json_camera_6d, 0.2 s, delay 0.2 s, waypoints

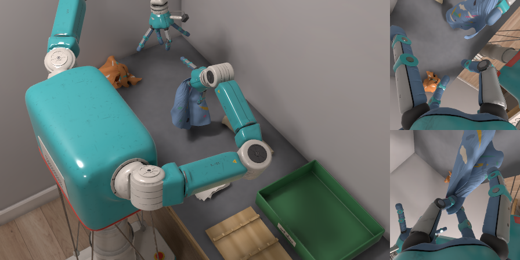R -13 -167 1705, -43 1 91, -83 39 -40, 0, tips 0 -5 124, 76 0 122, 0 5 128, -85 0 118. L -109 -304 1739, 8 79 61, 47 51 -72, 36, tips 0 24 123, 95 0 110, 0 -25 123, -96 0 108. Base. Camera 1484, 2 -65 -76
{"right": {"position": [-0.013, -0.167, 1.705], "rotation": [0.356, 0.922, 0.154, -0.832, 0.388, -0.396], "gripper": 0.000, "thumb": [0.000, -0.005, 0.124], "index": [0.076, 0.000, 0.122], "middle": [0.000, 0.005, 0.128], "ring": [-0.085, 0.000, 0.118]}, "left": {"position": [-0.109, -0.304, 1.739], "rotation": [0.878, -0.344, 0.334, 0.473, 0.510, -0.718], "gripper": 0.036, "thumb": [0.000, 0.024, 0.123], "index": [0.095, 0.000, 0.110], "middle": [0.000, -0.025, 0.123], "ring": [-0.096, 0.000, 0.108]}, "base": [0.000, 0.000, 0.000]}

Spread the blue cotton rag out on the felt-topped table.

{"right": {"position": [-0.008, -0.176, 1.680], "rotation": [0.431, 0.902, 0.042, -0.826, 0.413, -0.385], "gripper": 0.000, "thumb": [0.000, 0.016, 0.111], "index": [0.077, 0.000, 0.121], "middle": [0.000, -0.029, 0.105], "ring": [-0.085, 0.000, 0.117]}, "left": {"position": [-0.111, -0.303, 1.749], "rotation": [0.718, -0.452, 0.529, 0.687, 0.340, -0.642], "gripper": 0.036, "thumb": [0.000, 0.025, 0.123], "index": [0.097, 0.000, 0.108], "middle": [0.000, -0.026, 0.124], "ring": [-0.097, 0.000, 0.109]}, "base": [0.000, 0.000, -0.001]}
